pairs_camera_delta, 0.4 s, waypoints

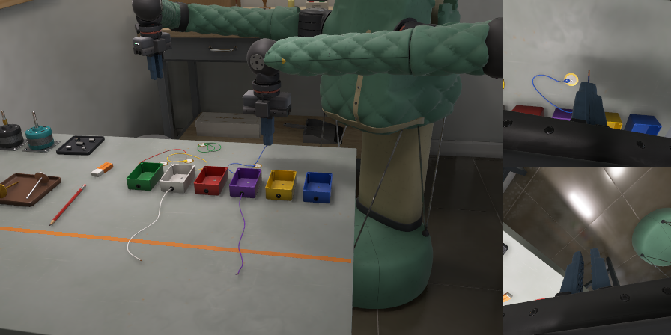R -296 -289 1511, 4 89 45, 66 -36 66, 12. L 42 -70 1225, 4 89 45, 95 11 -30, 0. Camera 569, -4 -89 -46

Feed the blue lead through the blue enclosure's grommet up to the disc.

R: position x=+0 y=+0 z=+0 rotation rx=+0.1 ry=+0.0 rz=+0.0 | L: position x=+20 y=-4 z=-24 rotation rx=+1.6 ry=+33.5 rz=+17.3
